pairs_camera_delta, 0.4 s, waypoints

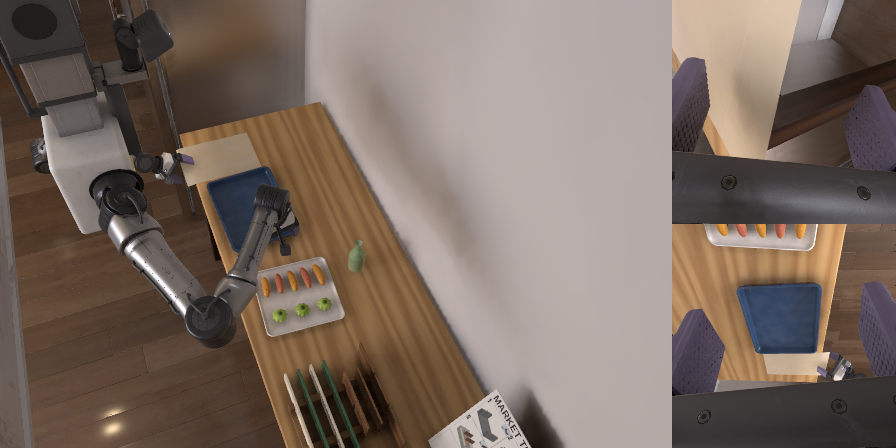R -162 35 1588, -3 53 85, -86 41 -29, 94. L -590 -210 2287, 74 11 67, -56 65 52, 94. Base. Camera 2579, 5 -60 -80

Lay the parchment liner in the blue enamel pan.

R: position x=+0 y=+0 z=+1 | L: position x=+2 y=-7 z=-6 rotation rx=+6.5 ry=+12.8 rz=-9.3 grip=-48
